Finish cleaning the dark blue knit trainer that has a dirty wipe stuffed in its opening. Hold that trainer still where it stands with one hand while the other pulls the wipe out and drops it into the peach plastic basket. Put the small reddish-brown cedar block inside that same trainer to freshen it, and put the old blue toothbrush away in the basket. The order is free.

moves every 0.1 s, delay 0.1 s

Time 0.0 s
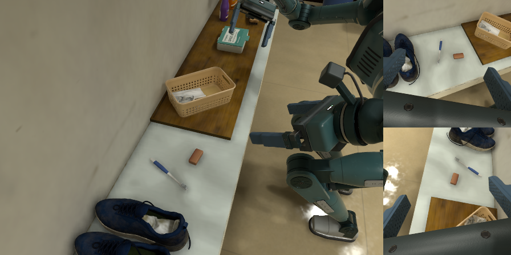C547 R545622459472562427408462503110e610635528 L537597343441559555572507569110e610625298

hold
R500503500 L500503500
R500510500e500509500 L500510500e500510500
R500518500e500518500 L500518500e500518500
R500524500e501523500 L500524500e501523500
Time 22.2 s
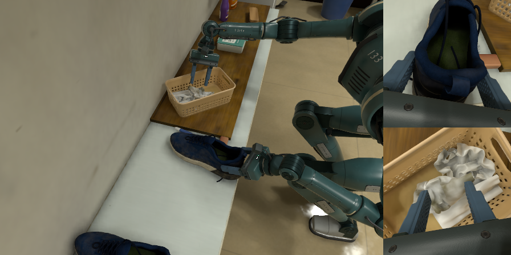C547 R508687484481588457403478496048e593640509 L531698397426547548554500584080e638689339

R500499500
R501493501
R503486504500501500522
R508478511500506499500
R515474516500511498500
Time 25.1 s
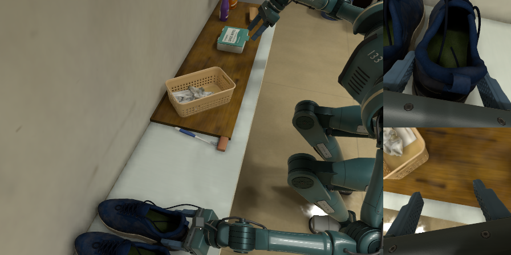C547 R563657530447585498495500600070e658638555 L484698337417546531535500594080e605672317

L500501500500500499500
L500500500
hold
L500500500500500499510
hold
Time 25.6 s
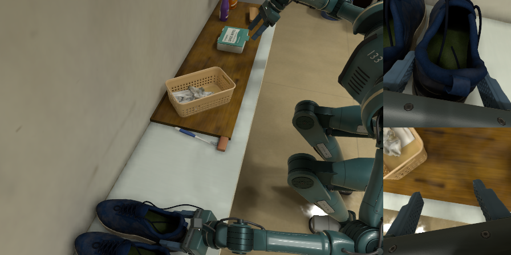C547 R564657531447585498496500600070e658638555 L483698337417547531535500594080e604672317

hold
hold
hold
L503495499
L508488498
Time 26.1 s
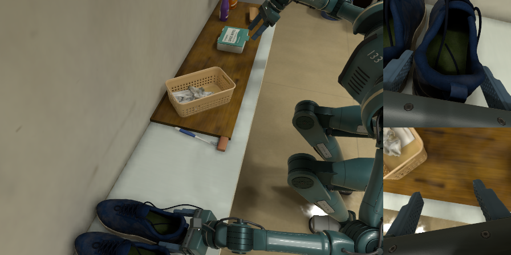C547 R564657531447585498496500600070e658638555 L483698337418547531535500594090e604671317

L513478496
L517471494
L519466495500501500500
L518464498500501500460
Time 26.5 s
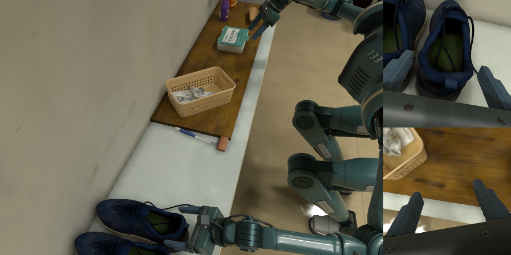C547 R563657531447585498496500600070e658638555 L489689335417547531535500594090e609668312

L515464510500501498460
L512469525499501496460
L507486540497501494460
L504504549496502492460
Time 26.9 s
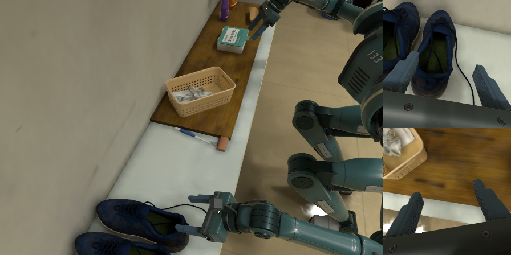C547 R564657531447585498496500600070e658638555 L495675339419550531536500593072e612663308

L502513553495502491468e475504510
L503515553496502491500
L503515554496502491500
L502515553496502491500
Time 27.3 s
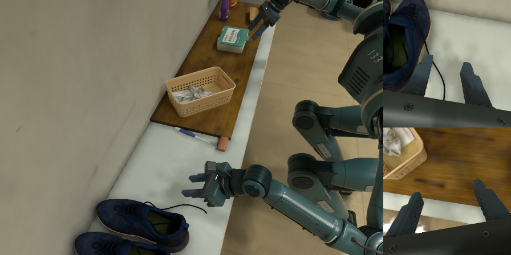C547 R563657531447585499496499600070e658638555 L497678361427561530538501592036e602664312

R500500500 L502514554496503491500
L503515553496503491500
L503515553496502491500
L502515553496502490500
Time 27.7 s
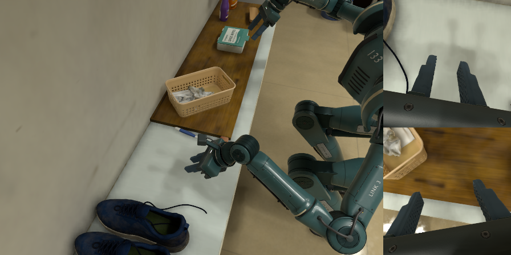C547 R564657531447585499496499600070e658638555 L498684384437572527542502591031e588669324

L502514553496503491500
L502514553496503491500
L503514554497502491500
L503513553497502491500
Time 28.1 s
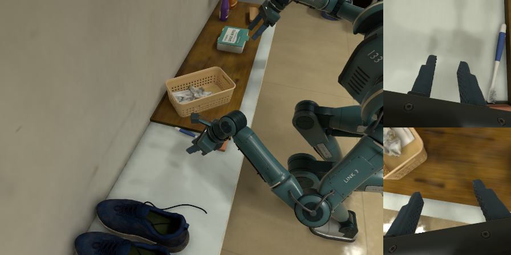C547 R564657531447585499496499600070e658638555 L500691407448582525545502589031e577672343

L503513549496502491500
L502512544497502492500e482490537
L501508533498502494500e487490526
L501505520499501497500e493494516
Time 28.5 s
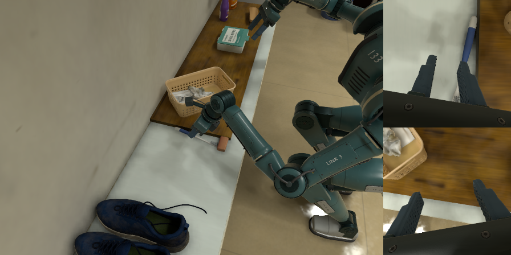C547 R563657531447585499496499600070e658638555 L501696429460589521548501588031e568670362

L501503509
L500501503
hold
hold
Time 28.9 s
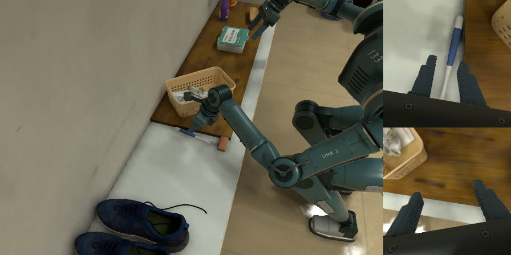C547 R564657531447585498496499600070e658638555 L501698434463591521549500587031e567669366

L502505500500501500495
L503512501
L504521501
L505526502e502502494
L503524502
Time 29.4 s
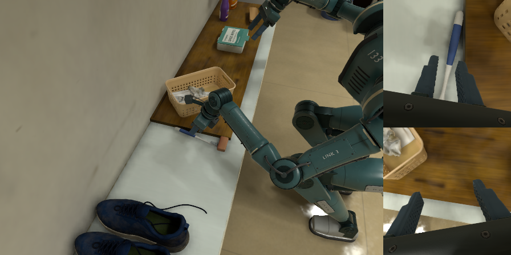C547 R564657531447585498496500600070e658638555 L502703435463591521550500587026e568670366

L500518501
L500514501
L499511500
L499506500
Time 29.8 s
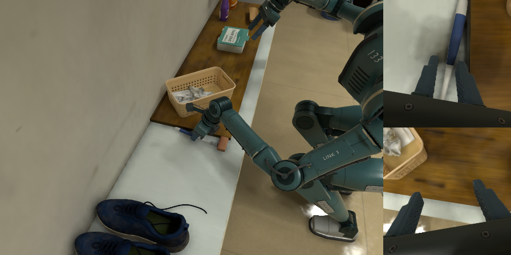C547 R564657531447585498496499600070e658638555 L503711435463591521550500587026e569671364

hold
R500500500
hold
L500503500500500499475
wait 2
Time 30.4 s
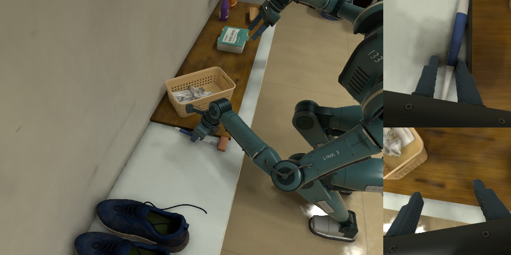C547 R564657531447585498496500600070e658638555 L503712435463591521550500587021e569671364

hold
hold
hold
L502497501
L503489500
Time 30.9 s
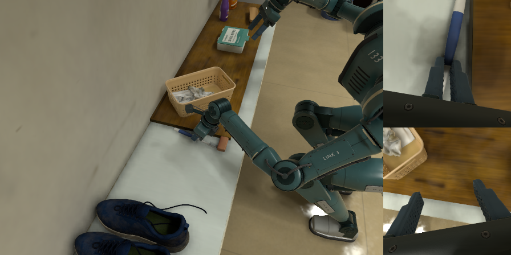C547 R564657531447585498496499600070e658638555 L503712435464591521550500587010e569671365

L503475500
L504464502501498500500
L504457507501495500500
L502454513502492500500
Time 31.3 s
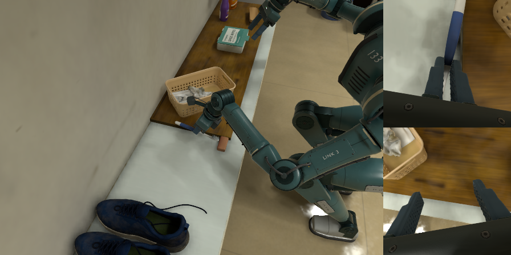C547 R564657531447585498496499600070e658638555 L505701436463591521548499588010e567669364

L501454520503489499500e482478517
L500456525504487499500e479470518
L499462529505485500500e480468522
L500469533506483500500e485472526
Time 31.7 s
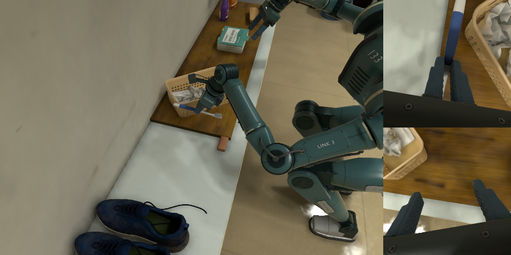C547 R564657531447585498496499600070e658638555 L505681445460590519532494594010e560660370

L500476533506483499500e489474528
L499479533506483500500e492474528
L499483533506483500500e495476529
L499488533507483500500e499482532
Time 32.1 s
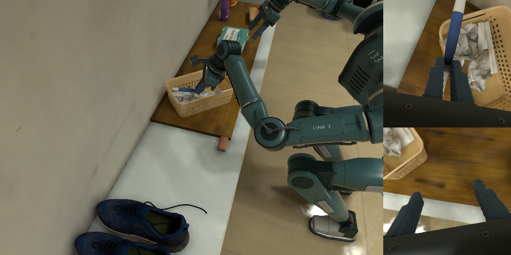C547 R564657531447585499496499600070e658638555 L505671459456589516507486599010e555648382

L500492533507483500500e502483531
L500496533507483501500e504483532
L499504533507483501500e506484532
L499515533507484501500e510490532
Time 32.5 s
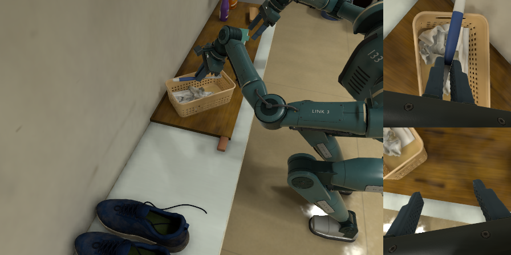C547 R564657531447585499496499600070e658638555 L506668474453587513482476595010e556640396

L500528529506486501500e511494529
L500538524505488501500e512497525
L499542514504492500500e511505517
L500542506502497500500
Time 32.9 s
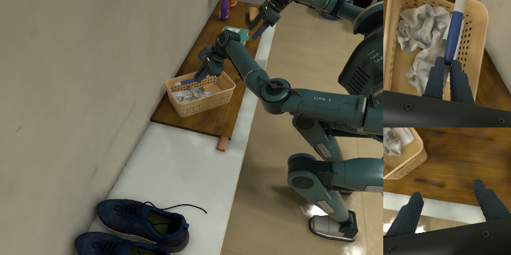C547 R564657531447585499496499600070e658638555 L506681485450586510464469588010e561637409

L500540501
L500534501e506509504
L500525500e503504503
L500516500e503504502
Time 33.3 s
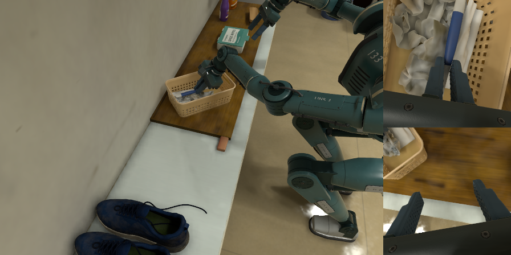C547 R564657531447585499496499600070e658638555 L506697486449586510463468587010e565641412

L501508500
hold
hold
hold
L500500500500499500524
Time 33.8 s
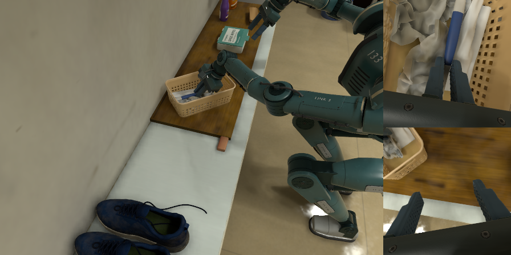C547 R564657531447585498496499600070e658638555 L506700486450586510463468587010e566643413

hold
L500500500500500500500
hold
hold
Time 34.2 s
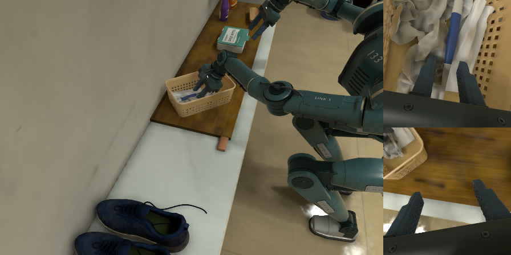C547 R564657531447585498496500600070e658638555 L506700486450586510462468587034e566643413

hold
L500497500
L502491499
L504480499
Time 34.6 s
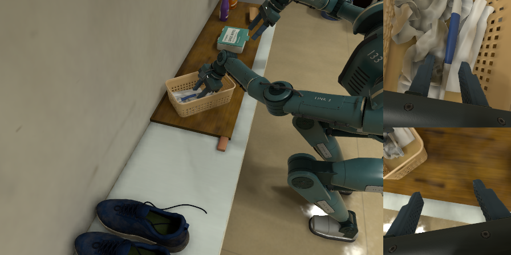C547 R564657531447585498496500600070e658638555 L506700486450586510462468587034e566642413

L507469499
L510462496499502499522
L512460492498507499500
L511467488496512498500
